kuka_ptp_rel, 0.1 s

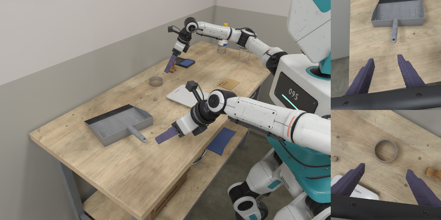R joints 44 91 -30 89 -100 82 -158, 451 -625 120, 36 -18 -91, -41 -91 2, 100. L joints 123 27 -116 101 -86 40 -153, 568 1 166, 50 -43 -75, -73 -67 -9, 56. Torso joints 303. Camera 667 609 703, -13 -81 -58, -99 15 1

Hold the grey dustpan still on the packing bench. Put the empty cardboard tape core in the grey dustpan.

R: PTP_REL {A1 0.79, A2 -3.30, A3 -0.02, A4 -2.77, A5 -3.44, A6 -1.05, A7 0.39}
L: PTP_REL {A1 -1.88, A2 -2.33, A3 -0.86, A4 -2.30, A5 -2.05, A6 -4.64, A7 -1.49}
